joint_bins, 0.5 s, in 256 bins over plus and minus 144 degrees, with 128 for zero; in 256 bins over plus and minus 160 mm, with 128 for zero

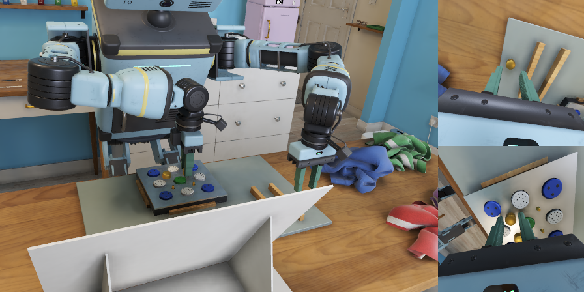R joints 126 14 -99 111 -88 82 -168, 399 2 52, 0 -1 -100, 100 -10 0, 29. L joints 130 40 -107 86 97 -80 44, 586 259 62, 1 0 -100, 1 -100 0, 35. Torso joints 352. Base. Camera 1213 -309 557, -80 40 -44, 41 91 8

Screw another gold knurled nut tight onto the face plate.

128 128 128 128 128 128 154 30 128 128 128 128 128 128 128 81 127 128 128 128
